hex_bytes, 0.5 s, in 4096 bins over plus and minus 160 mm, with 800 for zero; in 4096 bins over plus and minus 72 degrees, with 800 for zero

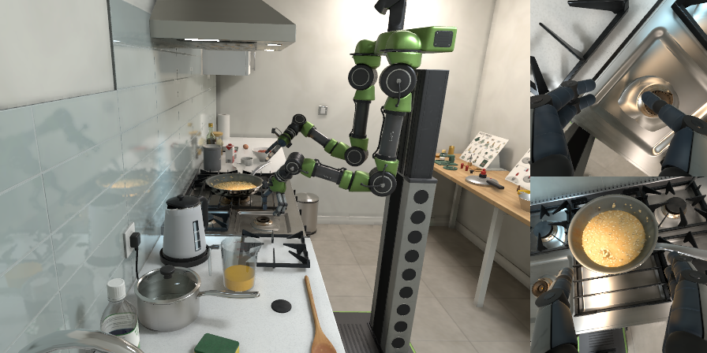R 29 450 1881, -67 75 4, 7 0 100, 126, tips 0 -75 146, 12 74 147, -12 74 147. L 41 590 1462, -20 96 -17, -62 1 79, 61, tips 0 40 139, 12 -38 139, -12 -39 140. Base. Camera 685, 1 29 96, 100 -3 0

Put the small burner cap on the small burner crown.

800800800800800800000800800800800800800800800800A9C29187685D9276FF8BD8007F57FE80080A7ED80080E7EF800800800
